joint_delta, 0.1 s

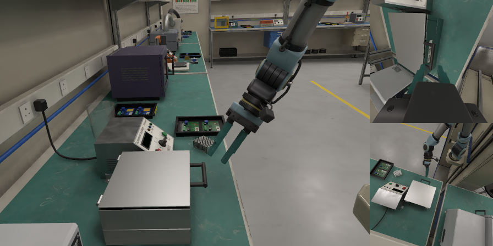R joints 35 14 -20 138 71 41 -29, 500 -353 1033, 55 18 -81, -82 -2 -57, 32. Torso joints 722. Camera 566 254 1395, 3 -91 -40, -100 -1 -3

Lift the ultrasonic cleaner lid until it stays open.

R504544518493564492450500
